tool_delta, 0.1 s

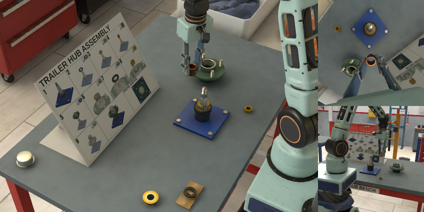R 107 929 1191, -1 100 2, -84 0 -54, 31. Base. Camera 1076, 0 68 73, 100 0 0

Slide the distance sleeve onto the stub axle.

R543509478500501500469
